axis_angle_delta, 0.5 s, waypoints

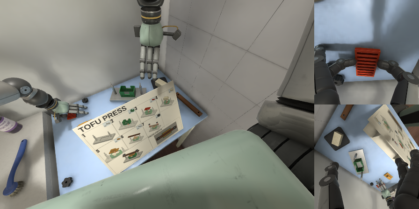R 501 -131 342, -1 0 -100, -89 45 0, 126, tips 0 -76 145, 23 95 135, 0 74 147, -23 95 135. L 616 396 8, 17 -1 -98, -3 100 -2, 42, tips 0 31 129, 23 -91 138, 0 -29 131, -23 -86 141. Base. Camera 123 -22 607, 54 -18 -82, -32 -95 0

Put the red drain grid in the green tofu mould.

right position: 0.6 0.0 -0.7; rotation: -0.05 0.05 -1.00 1.0; gripper: 12.5; thumb: 0.0 0.5 0.0; index: 0.0 0.8 -0.7; middle: 0.0 -0.4 0.0; ring: 0.0 0.8 -0.7
left position: 0.0 0.1 0.9; rotation: 0.66 0.02 0.75 0.3; gripper: 2.7; thumb: 0.0 -0.6 -0.2; index: 0.0 0.7 0.4; middle: 0.0 1.1 -0.4; ring: 0.0 0.8 0.4
base: 0.0 0.0 0.0
